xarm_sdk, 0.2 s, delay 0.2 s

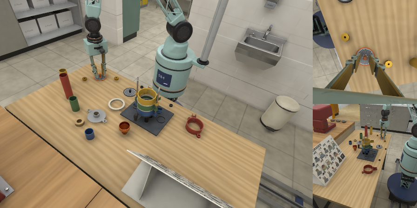R 447 -337 35, -1 1 -100, 92 -39 -1, 36. Base. Camera 1131 468 774, -64 -32 -70, -54 84 11
arm.set_servo_cartesian([447.4, -337.1, 34.9, -179.5, -0.3, 67.3])
arm.set_gripper_position(175)
base.move(0.0, 0.0, 0.0)

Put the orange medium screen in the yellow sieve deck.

arm.set_servo_cartesian([447.3, -336.9, 32.7, -179.7, -0.2, 67.3])
arm.set_gripper_position(35)
base.move(0.0, -0.1, 0.0)
